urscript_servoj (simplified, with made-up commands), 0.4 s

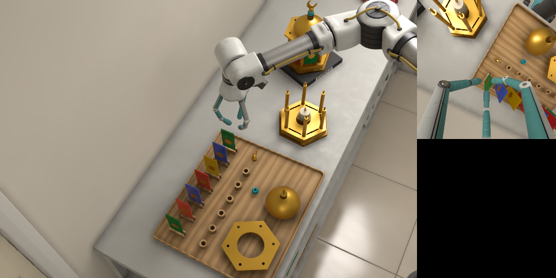R joints 86 43 -97 86 88 -81 -42, 646 -280 1014, -1 1 -100, 8 100 0, 28, tips 0 -20 199, 18 10 199, -17 10 200. Torso joints 503. Base. Camera 268 535 2274, 28 -48 -83, -91 -40 -8
servoj([1.5082, 0.7563, -1.6933, 1.5014, 1.5398, -1.4056, -0.7394])
rq_move(214)
set_thumb([0.000, -0.020, 0.199])
set_index([0.018, 0.010, 0.199])
set_middle([-0.017, 0.010, 0.200])
set_torso([0.503])
set_base([0.000, 0.000, 0.0000])

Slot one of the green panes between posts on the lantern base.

servoj([1.4370, 0.6483, -1.6958, 1.3646, 1.5034, -1.3479, -0.7414])
set_thumb([0.000, -0.021, 0.199])
set_torso([0.504])
set_base([0.000, 0.000, 0.0001])
